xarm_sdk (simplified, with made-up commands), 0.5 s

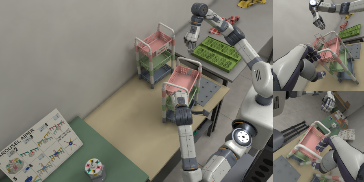R 512 -141 481, 1 -2 -100, -14 99 -2, 42, tips 15 18 124, 24 75 125, 6 75 125, -10 41 64, -22 39 56. L 383 225 450, 23 -35 -91, -51 75 -42, 42, tips 15 -18 124, 21 -75 125, 4 -75 125, -13 -76 121, -28 -78 109. Base. Camera 38 945 1508, 43 -48 -77, -81 -58 -9
right.set_servo_cartesian([511.7, -140.8, 480.8, -178.7, 0.5, -171.8])
right.set_gripper_position(369)
right.move_thumb(14.6, 18.2, 124.0)
right.move_index(23.7, 74.8, 125.3)
right.move_middle(6.3, 75.0, 125.2)
right.move_ring(-10.0, 40.5, 63.6)
right.move_little(-21.8, 38.9, 56.1)
left.set_servo_cartesian([382.7, 225.3, 449.8, -155.1, -0.3, -145.8])
left.set_gripper_position(371)
left.move_thumb(14.9, -18.4, 124.5)
left.move_index(21.2, -75.3, 124.9)
left.move_middle(3.9, -75.1, 125.3)
left.move_ring(-13.0, -75.7, 121.3)
left.move_little(-27.6, -78.0, 109.1)
base.move(0.0, 0.0, 0.0)

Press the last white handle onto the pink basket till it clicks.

right.set_servo_cartesian([511.8, -222.3, 488.9, -178.8, 0.4, -171.8])
right.set_gripper_position(356)
right.move_thumb(14.5, 19.0, 124.0)
right.move_index(23.6, 74.6, 125.4)
right.move_middle(6.3, 74.1, 125.0)
right.move_ring(-10.0, 40.4, 66.2)
right.move_little(-21.0, 38.8, 58.7)
left.set_servo_cartesian([382.9, 224.2, 449.8, -155.2, -0.2, -145.8])
left.set_gripper_position(373)
left.move_thumb(14.8, -17.6, 123.9)
left.move_index(21.2, -76.0, 125.8)
left.move_middle(4.0, -74.6, 125.3)
left.move_ring(-12.8, -76.3, 121.7)
left.move_little(-27.3, -77.4, 108.8)
